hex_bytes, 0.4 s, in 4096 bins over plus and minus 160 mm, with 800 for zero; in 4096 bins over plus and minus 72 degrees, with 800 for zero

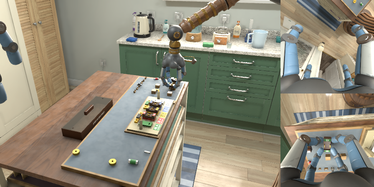R 173 604 1272, 0 100 0, -93 0 -37, 41, tips 0 -30 179, 32 0 179, 0 30 179, -31 0 179. L -296 153 355, 0 100 0, 49 0 87, 195, tips 0 110 179, 110 0 179, 0 -110 179, -110 0 179. Base. Camera 664, -1 46 89, 100 2 0

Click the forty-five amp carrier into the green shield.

800800800800800800E5F8008927CA74E8007BD80676D7BF8747FC7B4800800800800800800000800800800800800800800800800800800800800800800
